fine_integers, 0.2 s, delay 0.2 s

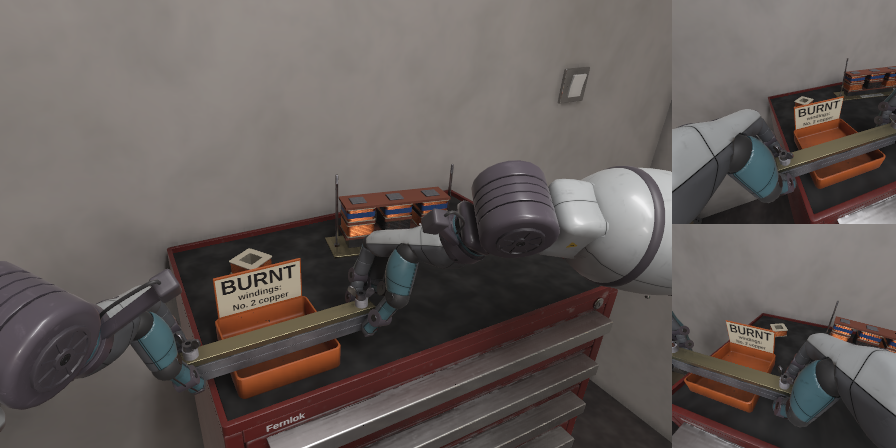R 731 121 50, -6 43 -90, 98 19 3, 9, tips 23 38 153, 23 80 155, 9 55 79. L 687 357 50, 11 -41 -90, -98 -19 -3, 10, tips 23 -37 153, 23 -79 155, 8 -56 79. Camera 235 292 455, 86 -23 -45, -25 -97 0
73121,12145,5007,-17650,-21547,-4282,898,2261,3849,15275,2345,8030,15456,864,5544,7890,68696,35742,5017,21822,-18158,5204,1002,2285,-3683,15346,2323,-7851,15530,848,-5601,7887

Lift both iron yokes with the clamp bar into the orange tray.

73135,12053,5373,-17621,-21557,-4279,0,2629,6221,14480,2633,5696,14647,863,5549,7885,68629,35743,5364,21839,-18132,5185,0,2688,-6381,14446,2814,-5099,14534,847,-5607,7884
